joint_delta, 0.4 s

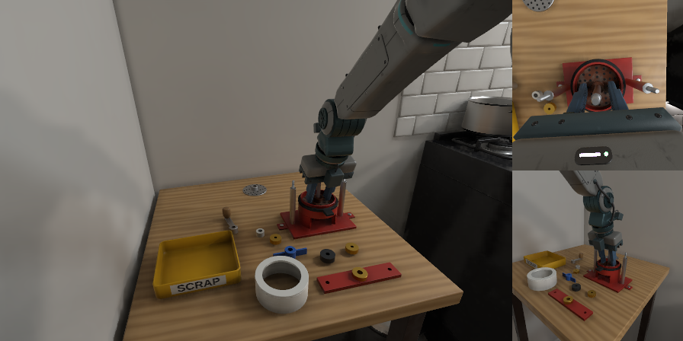R joints 22 33 15 98 -9 31 -4, 651 -104 79, 33 0 -94, 0 -100 0, 36. Torso joints 453. Camera 123 159 407, 90 -18 -41, -22 -98 -4

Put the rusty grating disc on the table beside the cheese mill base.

R500500500500500501500475
